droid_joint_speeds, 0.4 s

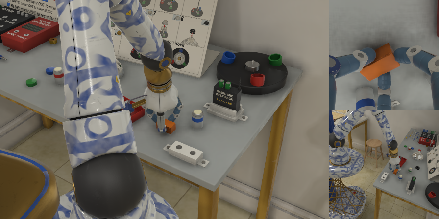R joints -38 36 -33 120 55 22 -55, 510 84 804, 26 5 -97, 92 29 26, 27, tips 0 -21 147, 19 11 146, -19 11 146. Torso joints 484. Base. Camera -333 -242 1507, 75 29 -59, 35 -94 -1

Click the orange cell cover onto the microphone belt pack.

[-0.03, -0.02, -0.04, 0.00, -0.04, 0.03, 0.04, 0.92, 0.000, 0.000, 0.000, -0.001, 0.000, 0.001, 0.000, 0.000, 0.000, 0.000, 0.000, 0.000, 0.000]
